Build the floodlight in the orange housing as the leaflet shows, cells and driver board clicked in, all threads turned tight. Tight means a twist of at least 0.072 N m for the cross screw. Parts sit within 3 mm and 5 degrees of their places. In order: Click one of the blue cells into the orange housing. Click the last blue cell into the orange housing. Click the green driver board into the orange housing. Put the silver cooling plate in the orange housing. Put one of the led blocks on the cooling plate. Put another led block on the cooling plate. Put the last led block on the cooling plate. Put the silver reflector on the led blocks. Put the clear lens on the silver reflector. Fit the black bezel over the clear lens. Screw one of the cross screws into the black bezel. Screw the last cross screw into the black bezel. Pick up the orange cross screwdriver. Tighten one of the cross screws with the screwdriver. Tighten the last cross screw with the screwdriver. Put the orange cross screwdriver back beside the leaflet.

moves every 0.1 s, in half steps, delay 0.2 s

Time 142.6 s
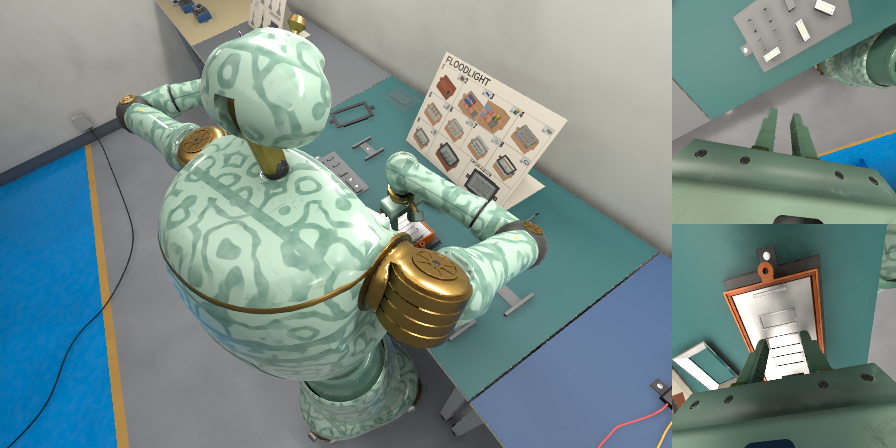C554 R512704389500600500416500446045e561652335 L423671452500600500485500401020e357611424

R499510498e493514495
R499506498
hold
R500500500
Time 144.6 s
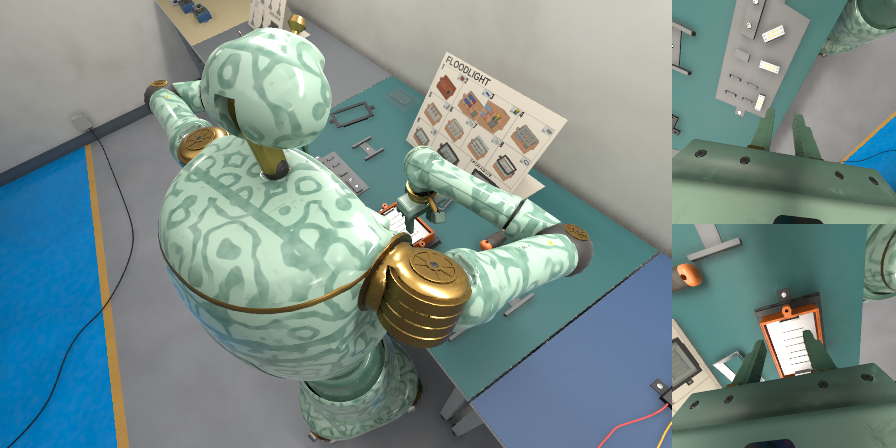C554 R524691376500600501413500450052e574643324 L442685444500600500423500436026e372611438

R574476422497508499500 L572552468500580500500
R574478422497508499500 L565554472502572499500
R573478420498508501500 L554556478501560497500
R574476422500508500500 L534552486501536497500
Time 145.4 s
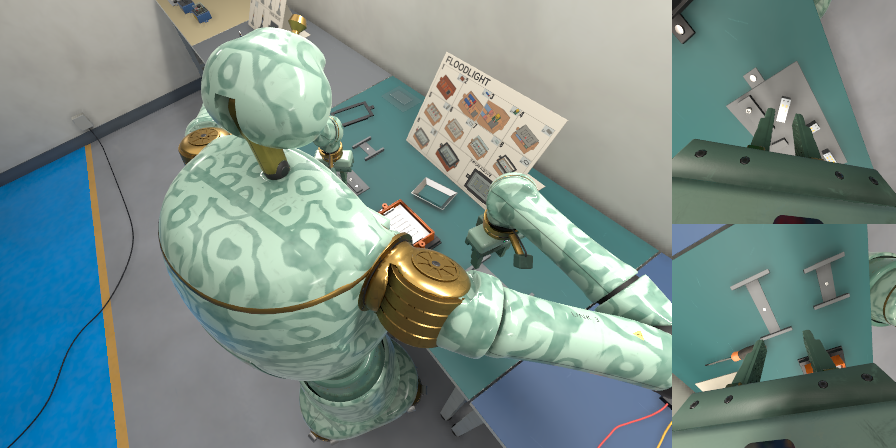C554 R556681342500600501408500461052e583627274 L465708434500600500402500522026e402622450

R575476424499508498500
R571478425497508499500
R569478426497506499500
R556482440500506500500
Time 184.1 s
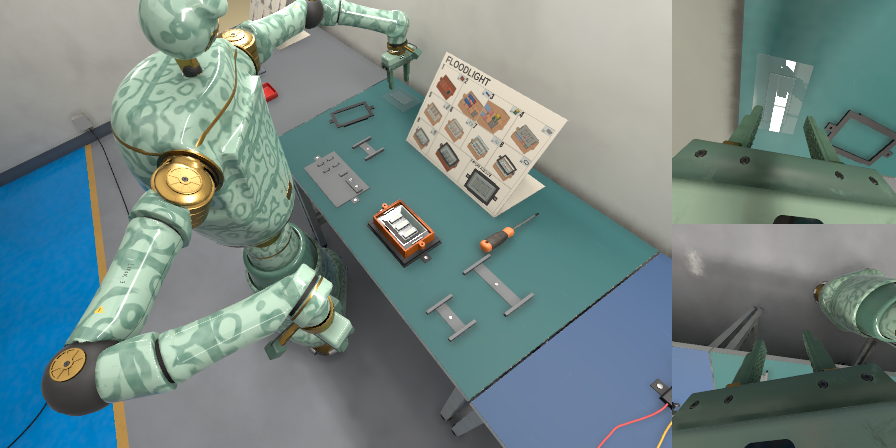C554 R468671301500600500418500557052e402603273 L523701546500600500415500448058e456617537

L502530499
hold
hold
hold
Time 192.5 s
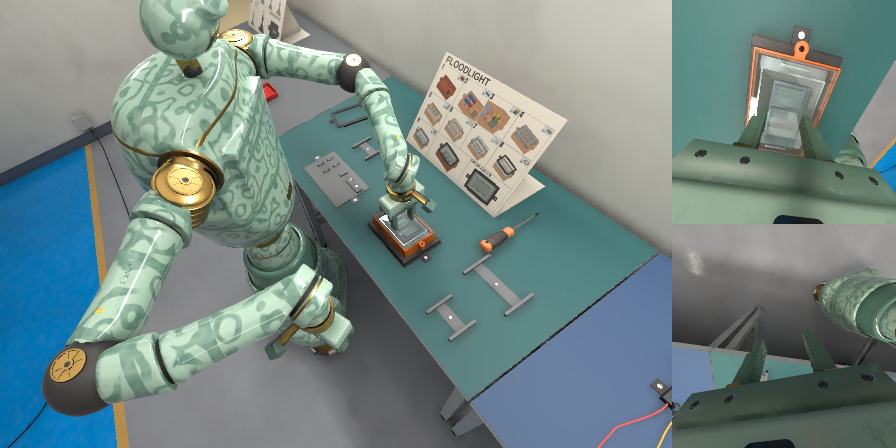C554 R468671301500600500418500557052e402603273 L510703389500600500415500447045e489624454

hold
L499498503
hold
L498500501
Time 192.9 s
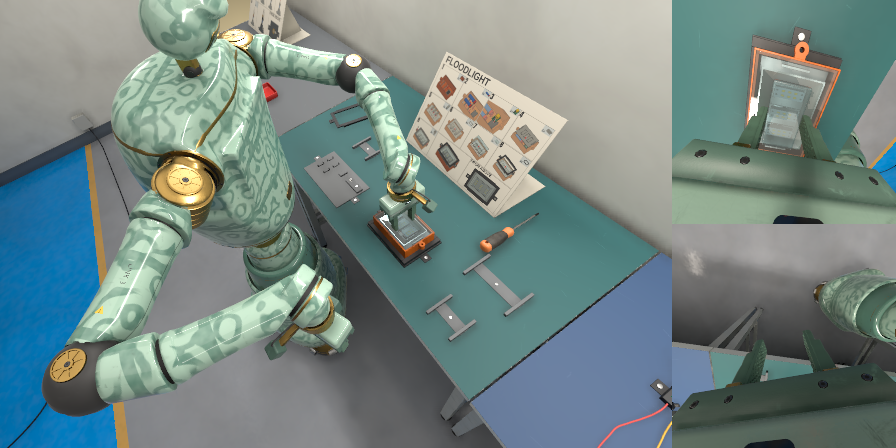C554 R468671301500600500418500557052e402603273 L511703389500600500415500447045e489624454

hold
hold
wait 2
L500502500
hold
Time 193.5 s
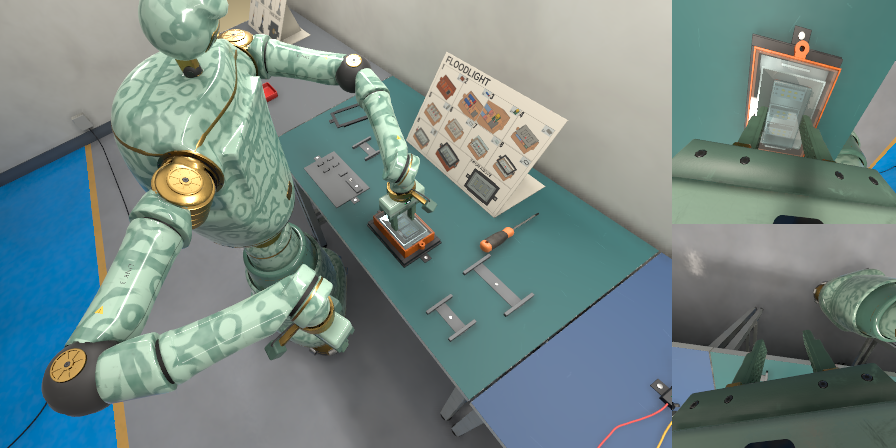C554 R468671301500600500418500557052e402603273 L511703389500600500415500447045e489624454

hold
hold
L498500501500500500510
L498500501500500500507
hold
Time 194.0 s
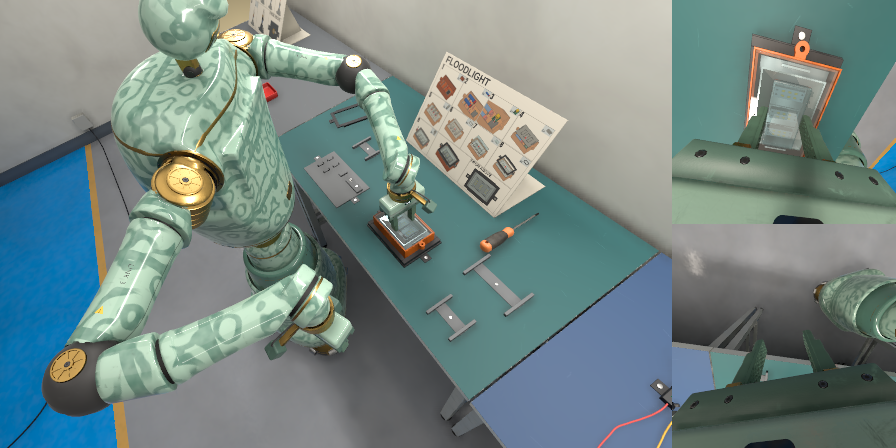C554 R468671301500600500418500557052e402603273 L511703389500600500415500447045e489625454

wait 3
L499472503500502500500
L496450514500506500540
L488458550500516500540
L479476584500528500540
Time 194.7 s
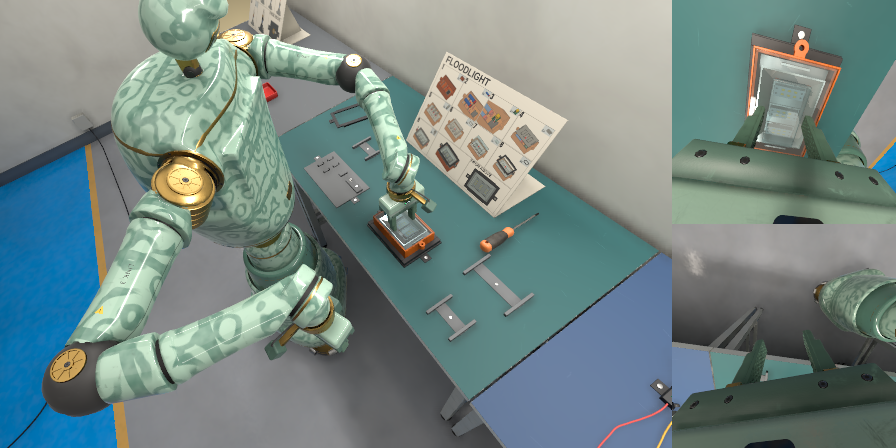C554 R468671301500600500418500557052e402603273 L511701389500600500415500448052e489623454

L476488604500538500525
L474496607501540502500
L472500608503538501500
L474502607503538501500
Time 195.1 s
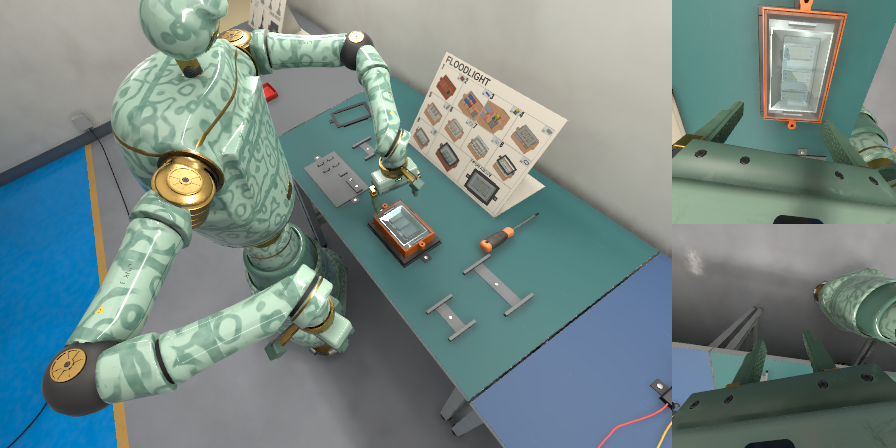C554 R468671301500600500418500557052e402603273 L507695404501600499406501465110e492618472

L474502607501540502500
L474502607501540502500
L473500610503538501500
L472500608503538501500
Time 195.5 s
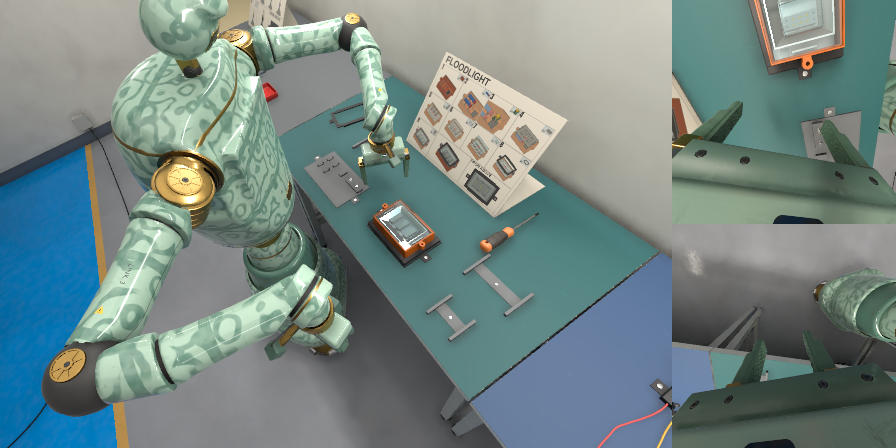C554 R468671301500600500418500557052e402603273 L501695428501600499400501494110e488618496

L474502607503538501500
L475502609503540501500
L472502608501540502500
L472502608501538502500
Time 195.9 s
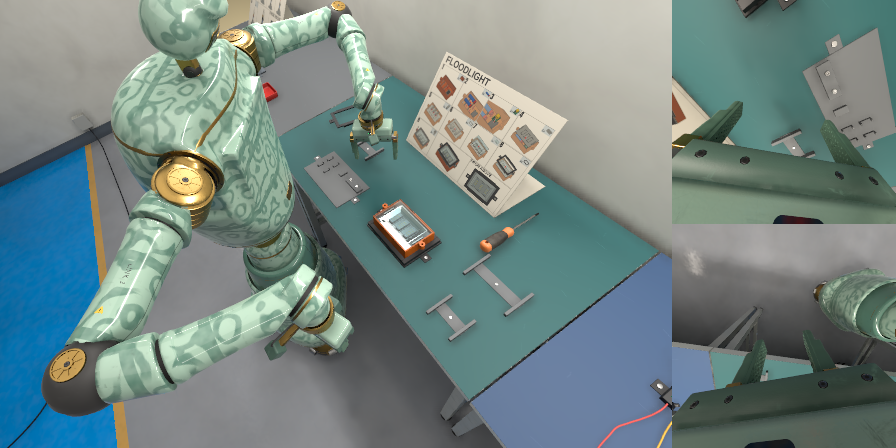C554 R468671301500600500418500557052e402603273 L496695448501600499402501520110e477618518

L473502610503538501500
L474500607503538501500
L473500605500538500500
L473500605500538500500
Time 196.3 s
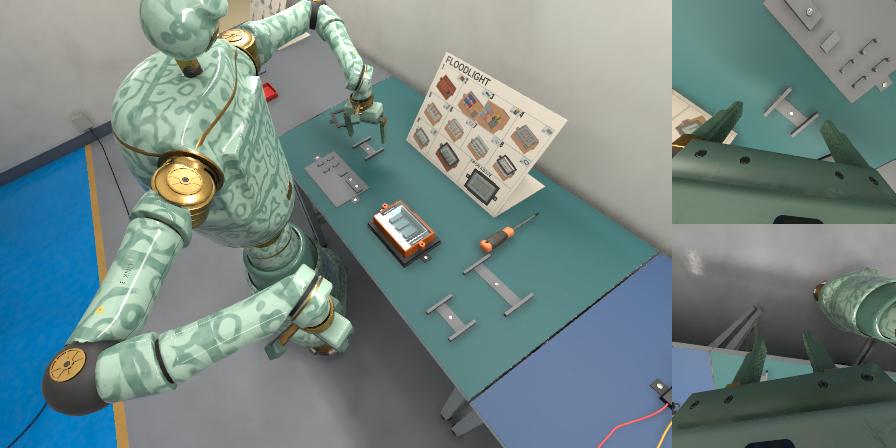C554 R468671301500600500418500557052e402603273 L489695475500600499414501551110e458617536

L474500607503538501500
L475500606503538501500
L474500605502538499500
L473502605502538499500
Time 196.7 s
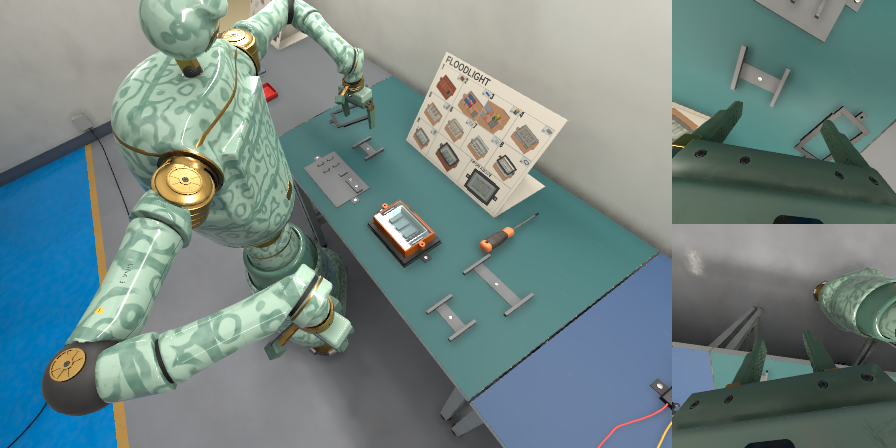C554 R468671301500600500418500557052e402603273 L484695498500600500433500574110e436615547

L473510603500538500500
L477520592500534500500
L483540570503526501500
L489558547503518501500
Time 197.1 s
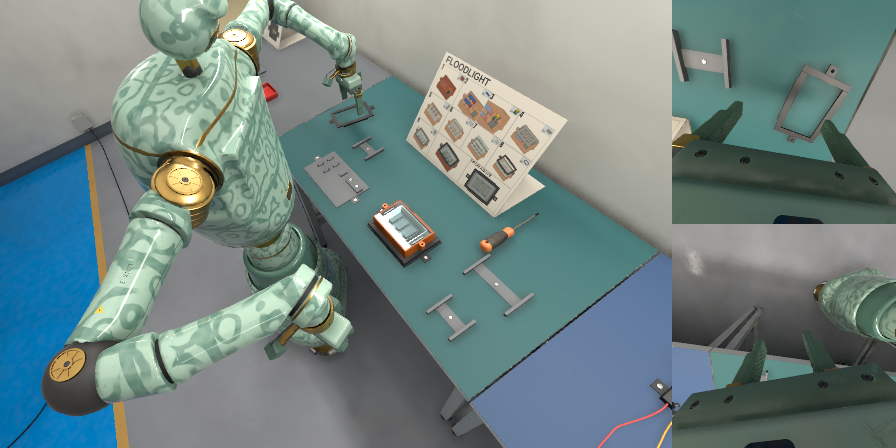C554 R468671301500600500418500557052e402603273 L478696521500600499457501590110e419611550

L494562526502510499500
L499552510
L498528501
L499508498
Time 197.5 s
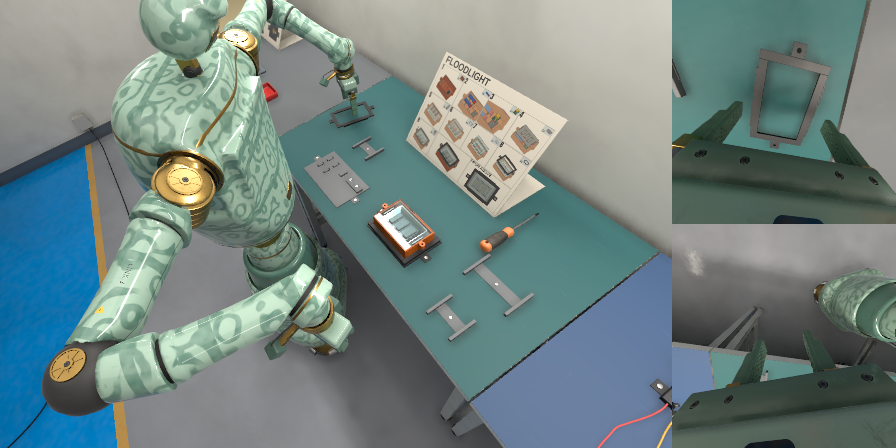C554 R468671301500600500418500557052e402603273 L475705532499600500470500595110e418612550

hold
hold
hold
L500510500
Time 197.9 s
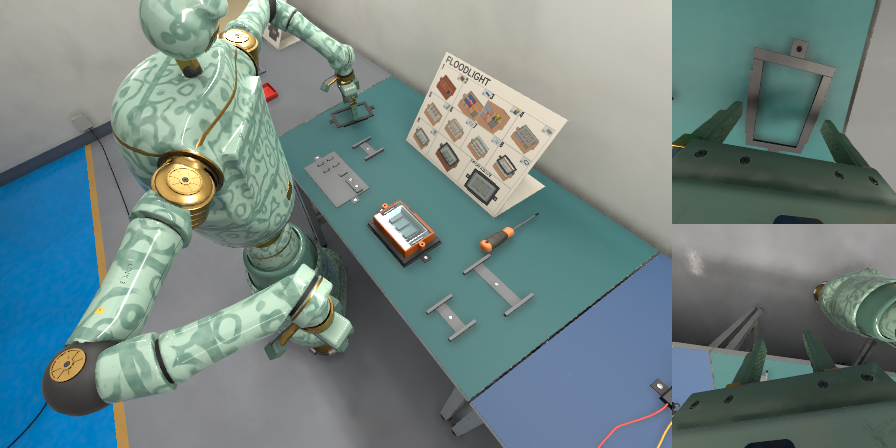C554 R468671301500600500418500557052e402603273 L475711532500600500470500596110e420612550

L501518497
L501522497
L500520500
hold
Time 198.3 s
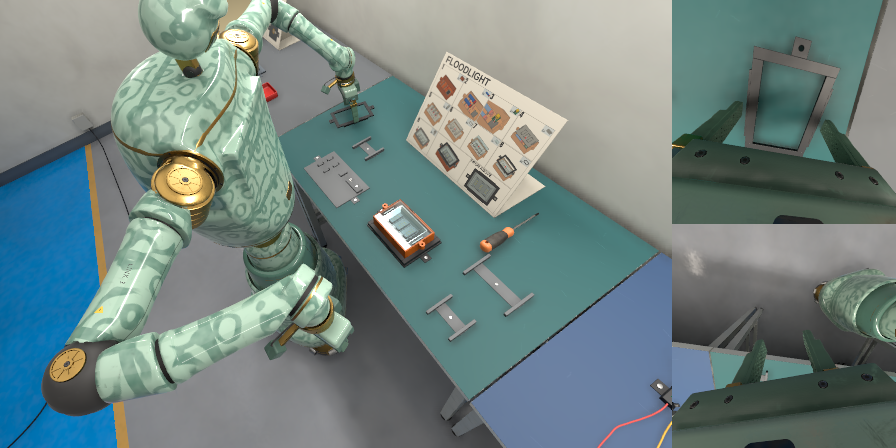C554 R468671301500600500418500557052e402603273 L475713532500600500470500596110e421613550

L500502500
hold
L500500500500500500490
hold
hold
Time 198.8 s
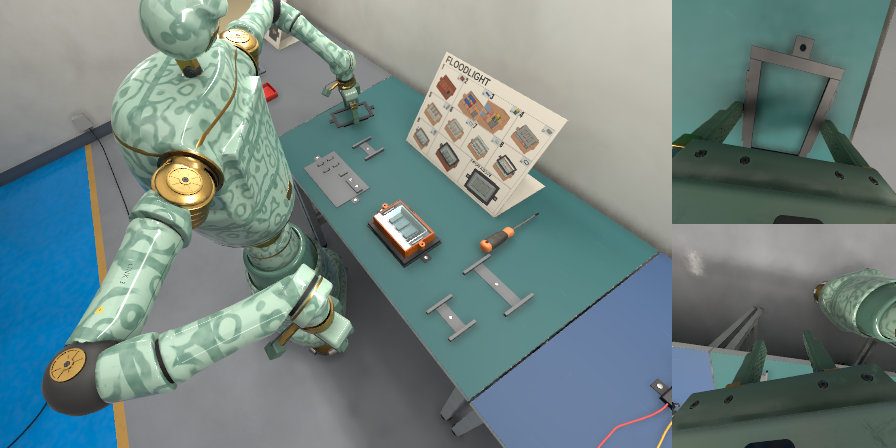C554 R468671301500600500418500557052e402603273 L475716532500600500470500596110e423614550

hold
hold
L500498500500500500494
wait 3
L498476501
L499448498500498500500
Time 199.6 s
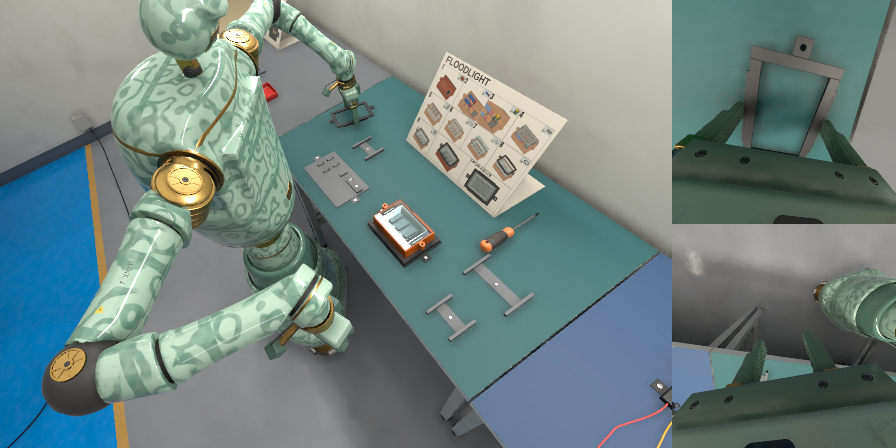C554 R468671301500600500418500557052e402603273 L475715532500600500470500596105e423614550

L501424486498494501500
L504416470498490501500
L512428446500480500500
L517448423499470503500
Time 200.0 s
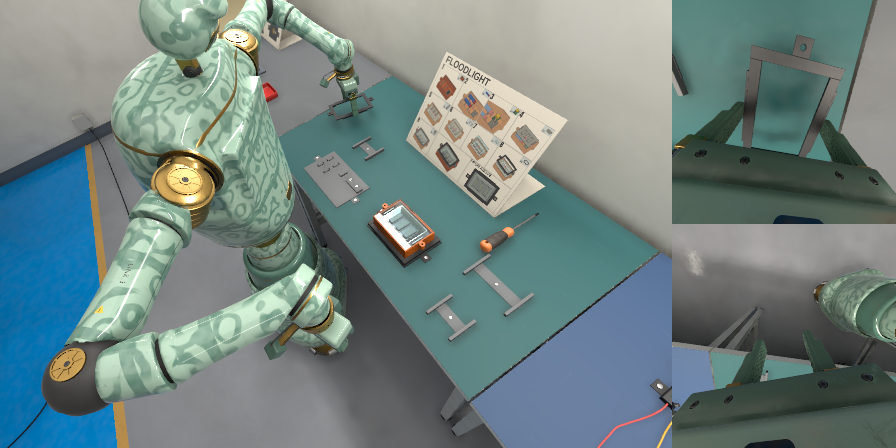C554 R468671301500600500418500557052e402603273 L476703530500600500467500595105e418611550

L523472408499466503500
L524490401498462501500
L523498399500462500500
L524498401500462500500
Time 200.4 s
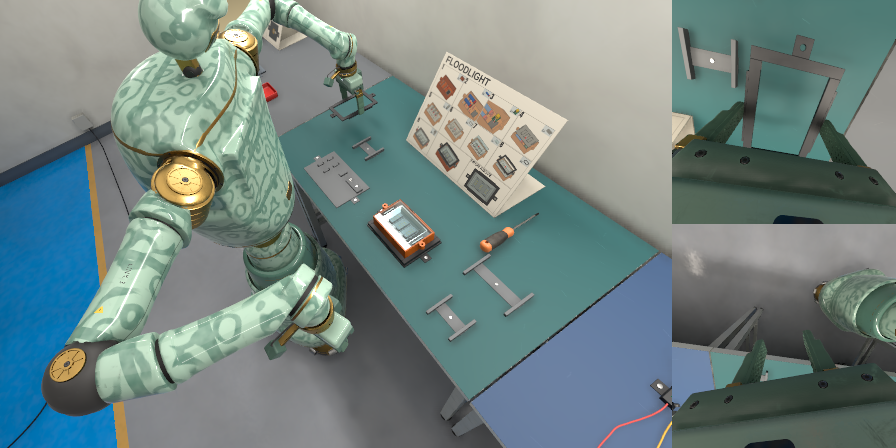C554 R468671301500600500418500558052e402603273 L480694513500600500447500585105e422611550

L525500398498462501500e590518472
L525500398497462499500e590516465
L525498398499460498500e593514457
L522498402500460500500
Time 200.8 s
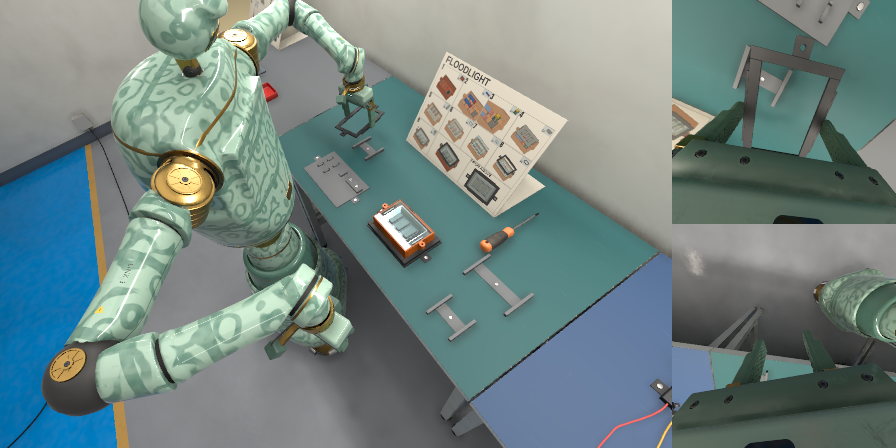C554 R468671301500600500418500557052e402603273 L485694491500600500425500566105e440616546

L524498401498462501500
L525498398498462501500
L524498401499460498500
L524498401499460498500
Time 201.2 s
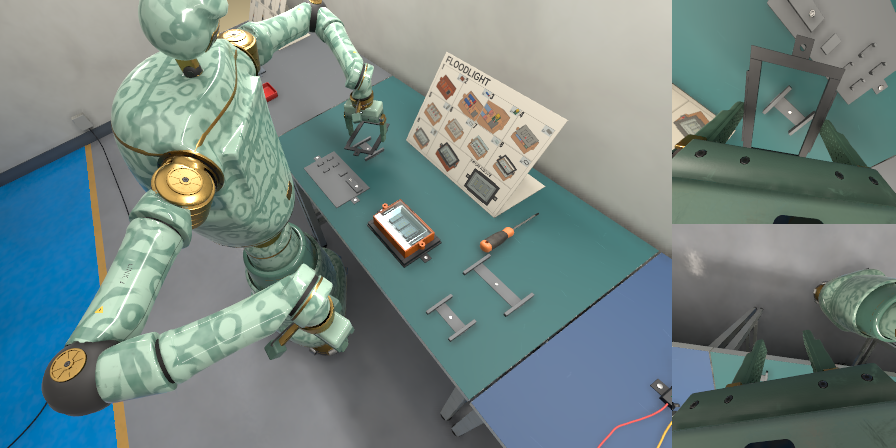C554 R468671301500600500418500557052e402603273 L491694469500600500409499541105e460619534

L524498401497462499500
L522498402497462499500
L522498402500462500500
L524498401500462500500
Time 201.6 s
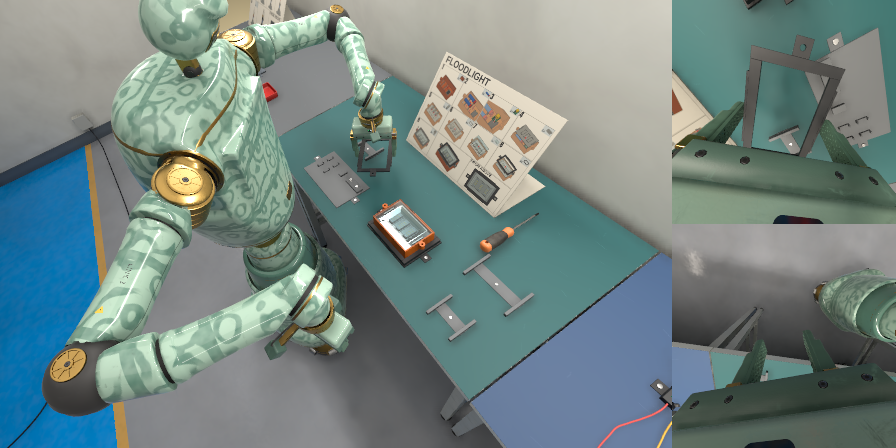C554 R468671301500600500418500557052e402603273 L496693447500600500401500512105e477621517

L523498399497462499500
L524498401497462499500
L524498401497460499500
L524500401499462498500
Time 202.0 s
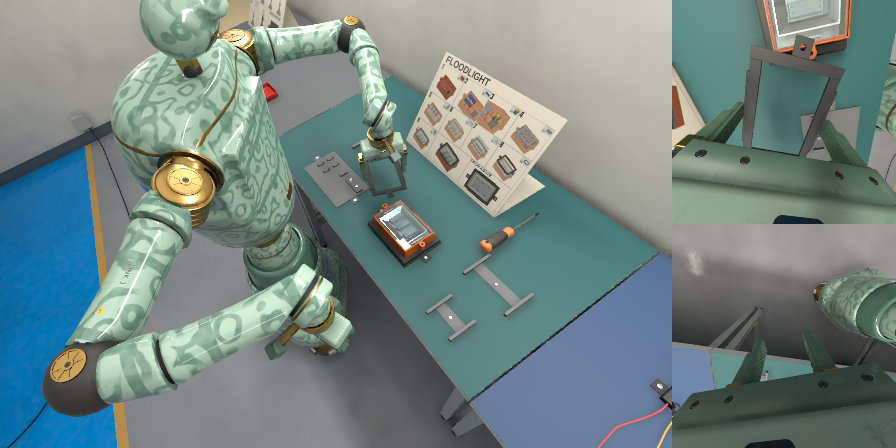C554 R468671301500600500418500557052e402603273 L502694425499600500402500482105e487621497

L523502404499462498500
L522506413499466498500
L515522440497476499500
L507534471497488499500
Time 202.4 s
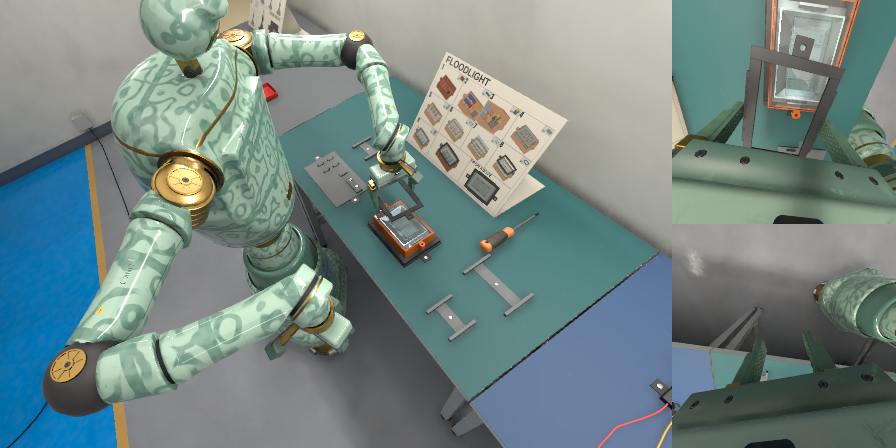C554 R468671301500600500418500557052e402603273 L507694404499600501411500455105e491621474

L504526491
hold
hold
L499498503
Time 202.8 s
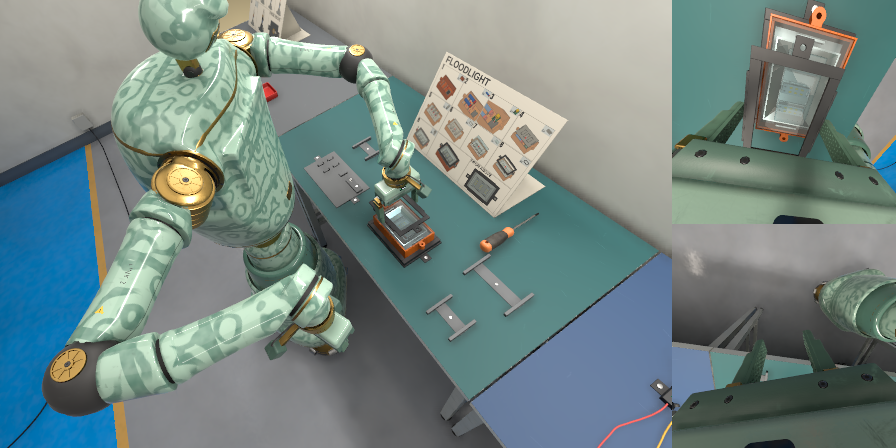C554 R468671301500600500418500557052e402603273 L508699397500600500415500448105e490625465

L500500500
L503502485
L507504467500498500500
L508506460
L508506464
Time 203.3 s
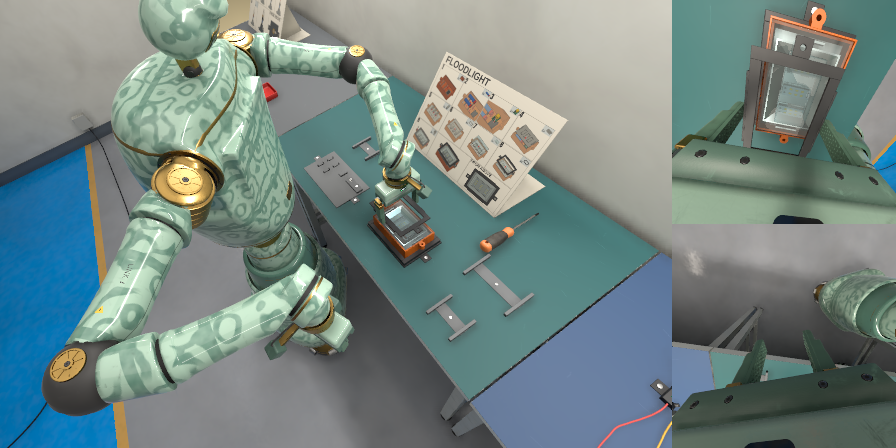C554 R468671301500600500418500557052e402603273 L509700396500600500415500448105e490625463

L505502479
hold
hold
L498500501
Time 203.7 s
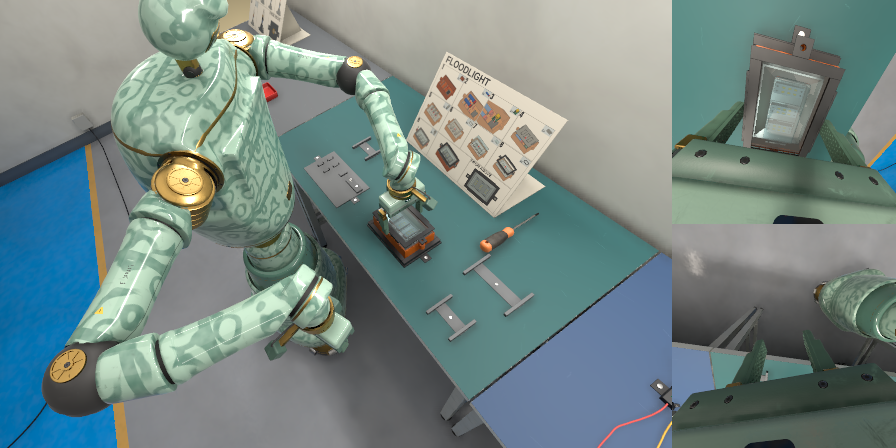C554 R468671301500600500418500557052e402603273 L510701389499600500415500447105e488627455

hold
hold
L500502500
L501506502
L501508502
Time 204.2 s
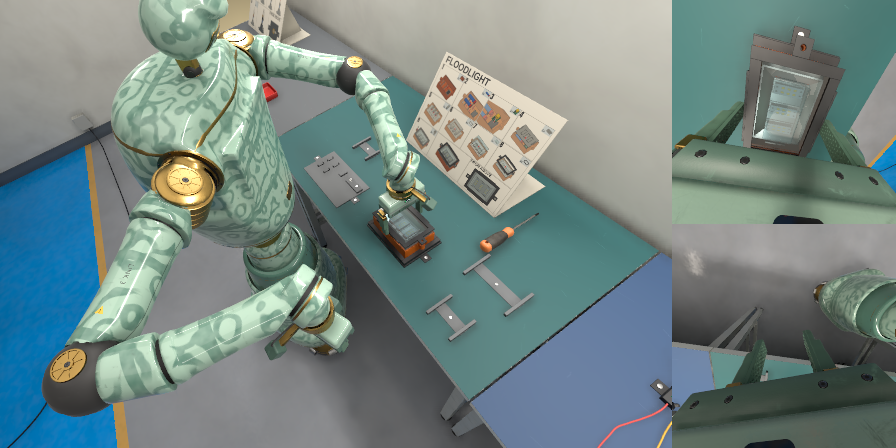C554 R468671301500600500418500557052e402603273 L510701389500600500415500447105e488627455

L500508500
L497506499
L498504501
L500498500
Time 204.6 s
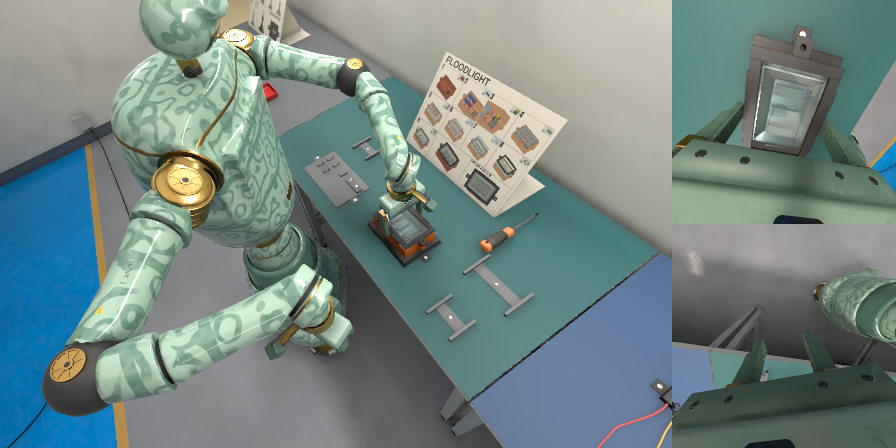C554 R468671301500600500418500557052e402603273 L511703389500600500415500447105e488628455

L500496500
hold
hold
hold
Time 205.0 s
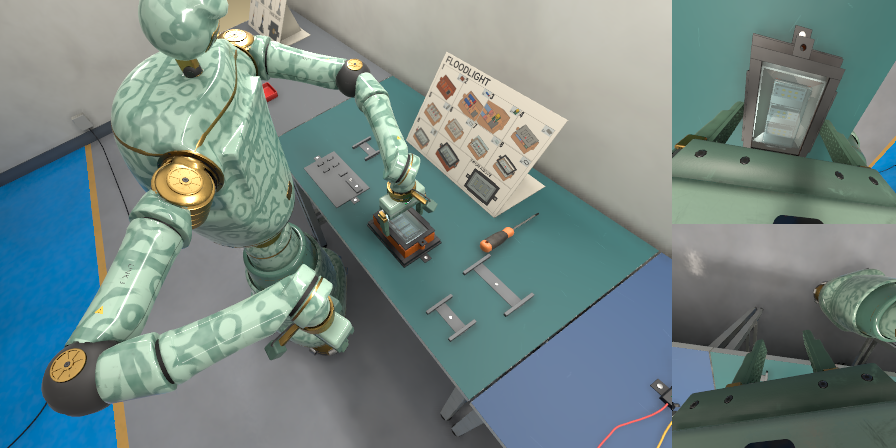C554 R468671301500600500418500557052e402603273 L511703389500600500415500447105e488628455

hold
L498500501
L496500500
L497500499
L502500499
hold
L501498502
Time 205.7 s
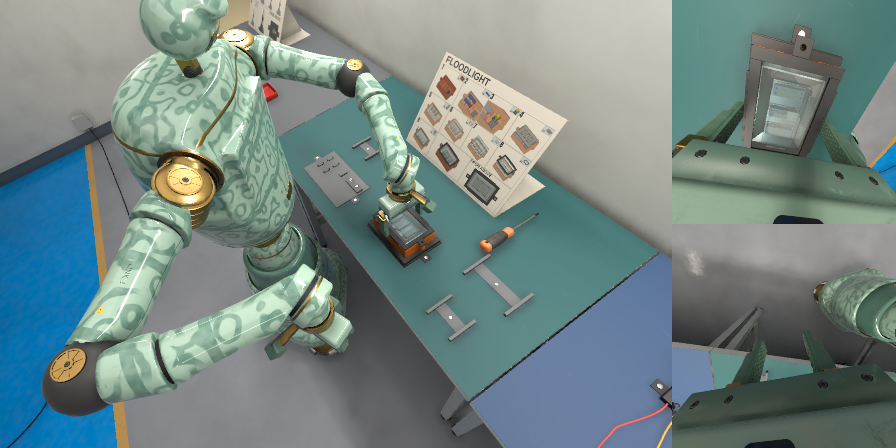C554 R468671301500600500418500557052e402603273 L510703389500600500415500447105e488628455

L499498503
hold
hold
hold
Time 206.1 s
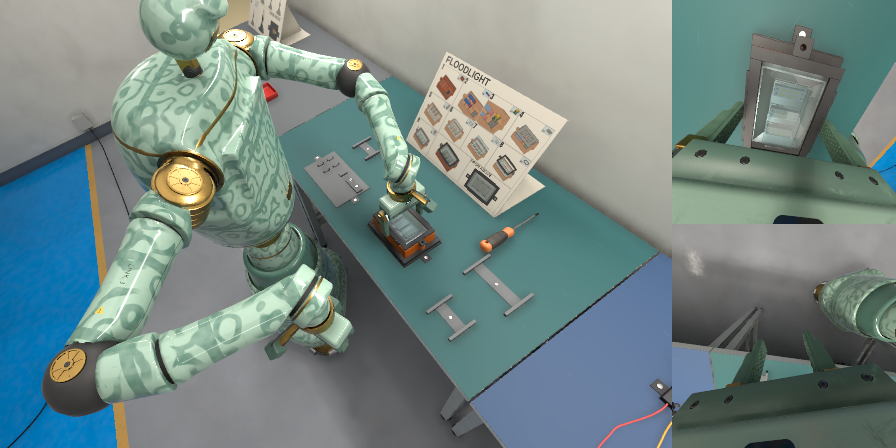C554 R468671301500600500418500557052e402603273 L511703389500600500415500447105e488628455

hold
L498500501
L498504501
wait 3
L500500500499500498510
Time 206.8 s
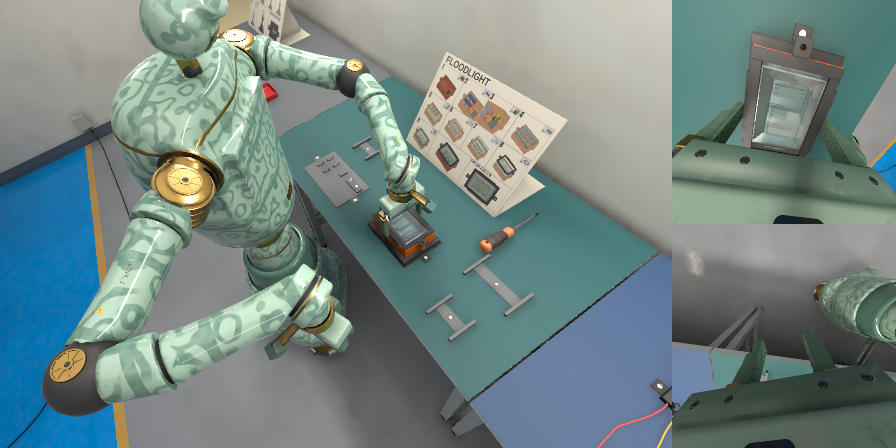C554 R468671301500600500418500557052e402603273 L510704389500600500415500447105e488628455

hold
hold
hold
hold
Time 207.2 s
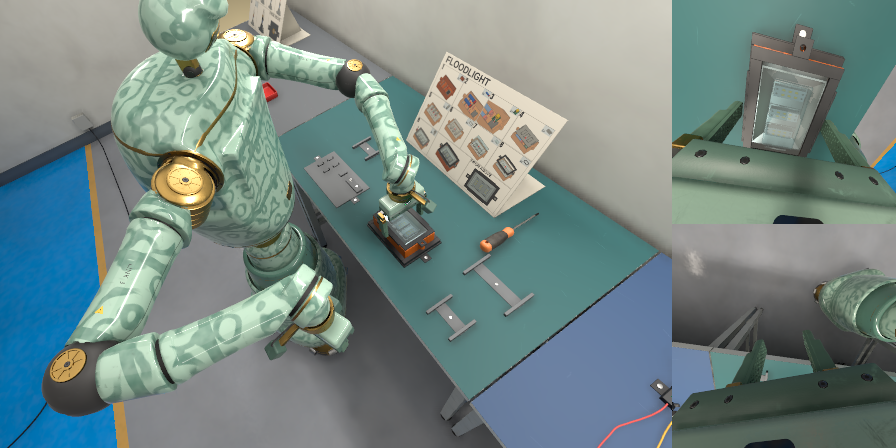C554 R468671301500600500418500557052e402603273 L510704389500600500415500447110e488628455

hold
L500480500
L498462501
L498456501
L500462500
L499478498
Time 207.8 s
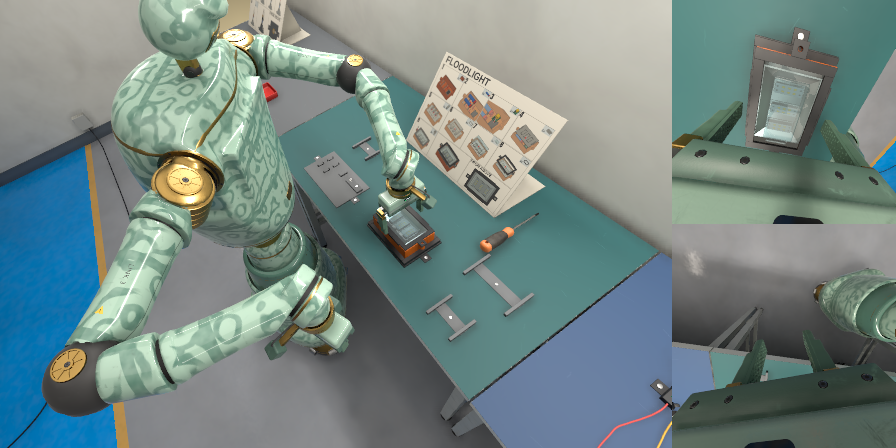C554 R468671301500600500418500557052e402603273 L510699389501600500415500447110e489626456

hold
hold
hold
B500498502
B502492508
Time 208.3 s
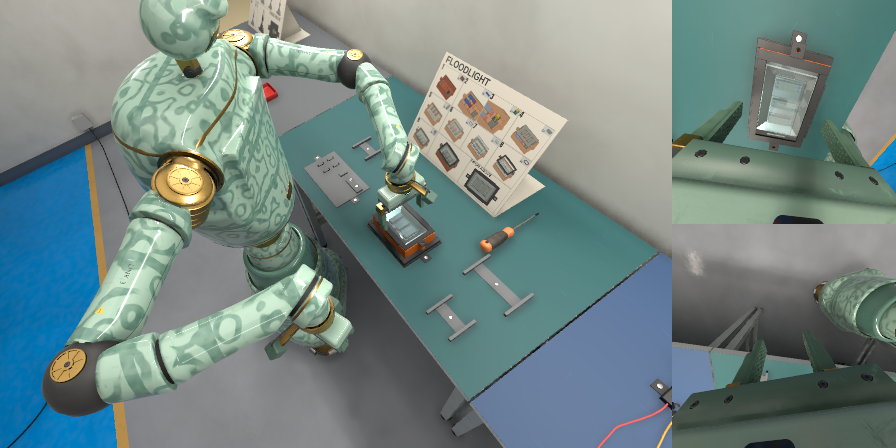C554 R468671301500600500418500557052e402603273 L510695389500600500415500447110e489623456

B505484517
L501500497 B507476526
B509469534
B511462541
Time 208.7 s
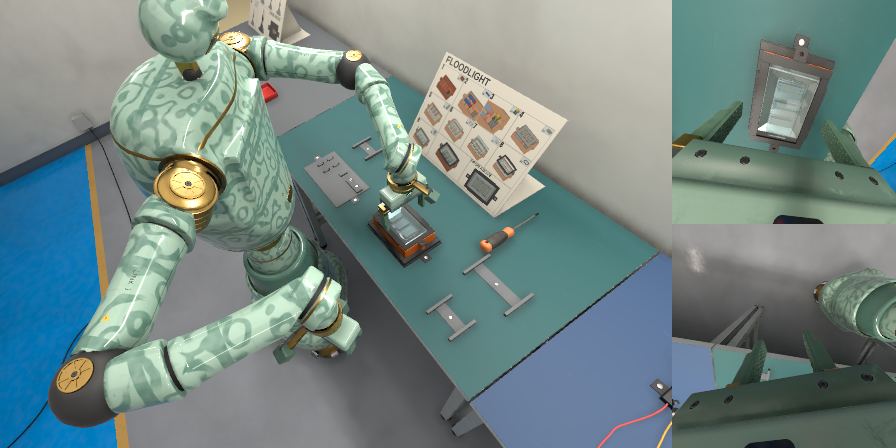C554 R473671299500600500416500554052e407603270 L512695388501600500417500444110e489623455

B513456547
B514452552
B516448557
B517446559
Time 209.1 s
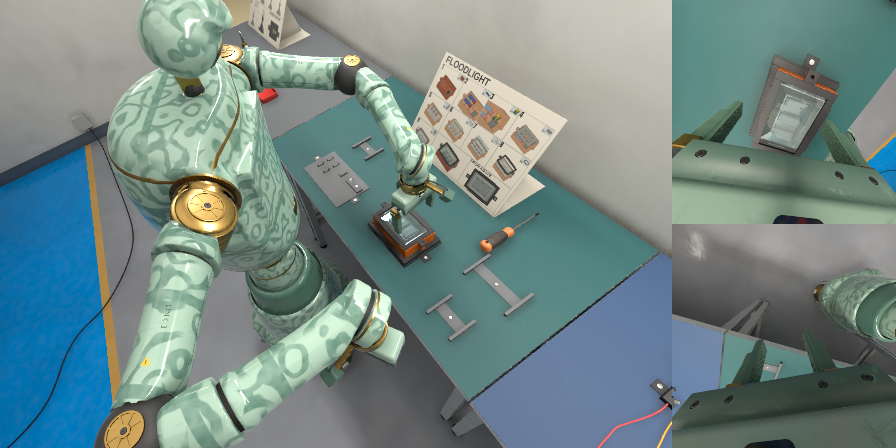C554 R492671292500600500410500543052e428603256 L519695386501600500425500434110e488623450

B517443561
B517445560
B517447558
B515450554
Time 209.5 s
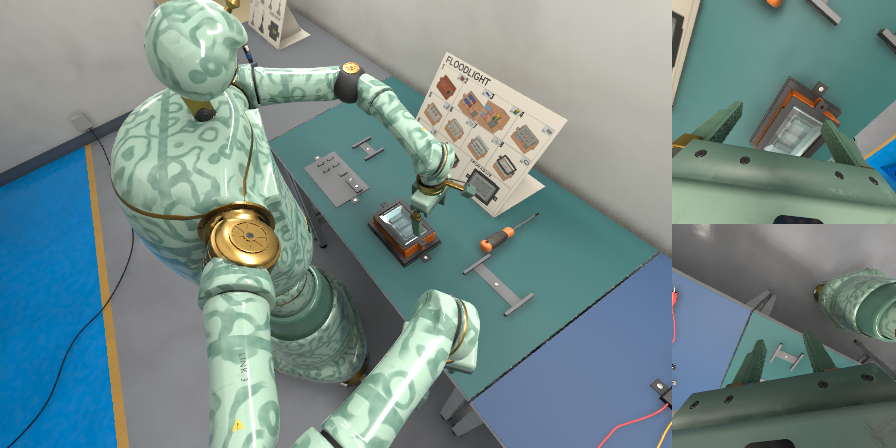C554 R516671288500600500404500528052e462603240 L528695385500600500437500423110e486623442

B513454549
B512459544
B510464538
B508473529
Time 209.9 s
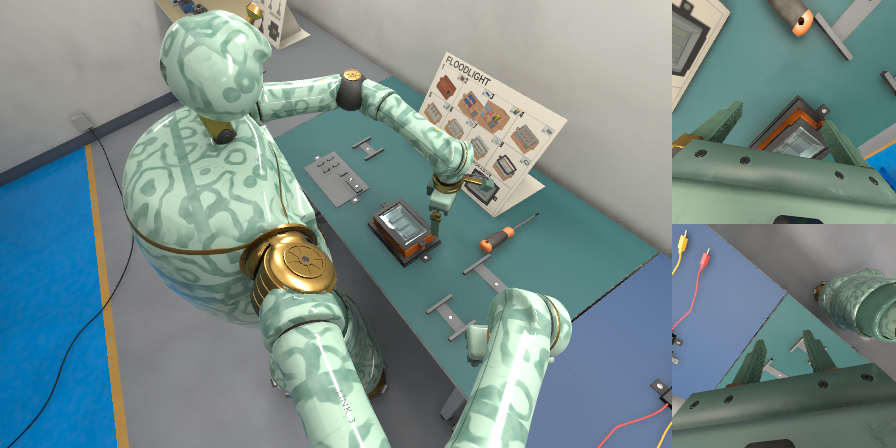C554 R544671287500600500400500510052e497603232 L538695385500600500452500412110e487623434

B506480521
B503488513
hold
hold
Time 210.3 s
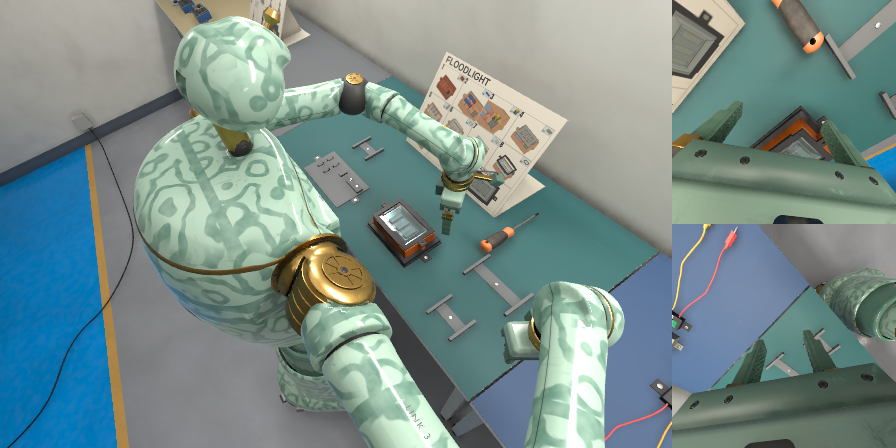C554 R557671289500600500400500502052e517603229 L543695386500600500459500409110e488623430

hold
hold
hold
L479500516500492500460
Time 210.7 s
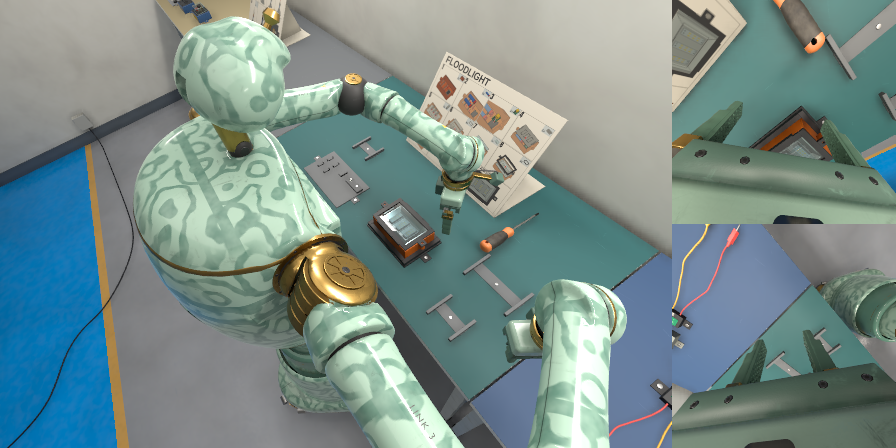C554 R557671289500600500400500501052e518603229 L543695386500600500460500408110e487623430

L454500534500482500460
L436498550500472500460
L423498560500466500500
L416500563499464503460
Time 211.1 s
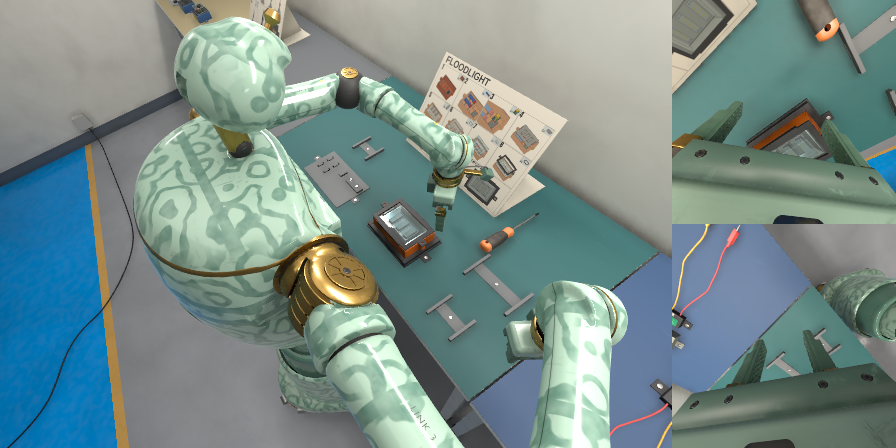C554 R557671289500600500400500501052e518603229 L536695390501600500468501405110e485622435

L414502564499464503460
L412502565499464503461
L412500565501462502500
L414500564501462502500
